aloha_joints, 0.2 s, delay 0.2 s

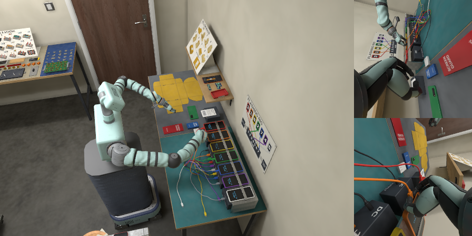R joints 77 35 -75 62 108 -40 -56, 651 -55 129, 52 -3 -86, 3 100 -2, 3, tips 18 28 90, 15 49 92, 5 38 53. L joints 28 76 -39 121 51 -34 1, 484 260 145, 58 12 -81, -43 89 -17, 7, tips 15 -25 90, 15 -54 91, 6 -37 62. Torso joints 281. Base. Camera 196 -1119 1635, 15 65 -75, 97 -26 -3
[0.485, 1.326, -0.680, 2.115, 0.883, -0.589, 0.022, 0.09, 0.015, -0.025, 0.090, 0.015, -0.054, 0.091, 0.006, -0.037, 0.062, 1.351, 0.607, -1.308, 1.078, 1.888, -0.697, -0.969, 0.03, 0.018, 0.028, 0.090, 0.015, 0.049, 0.092, 0.005, 0.038, 0.053, 0.281, 0.000, 0.000, 0.000]

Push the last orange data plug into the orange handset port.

[0.489, 1.323, -0.684, 2.110, 0.887, -0.588, 0.018, 0.10, 0.016, -0.025, 0.090, 0.015, -0.054, 0.091, 0.006, -0.037, 0.062, 1.347, 0.592, -1.297, 1.044, 1.903, -0.706, -0.995, 0.00, 0.015, 0.045, 0.080, 0.018, 0.034, 0.082, 0.005, 0.038, 0.053, 0.281, 0.000, 0.000, 0.000]
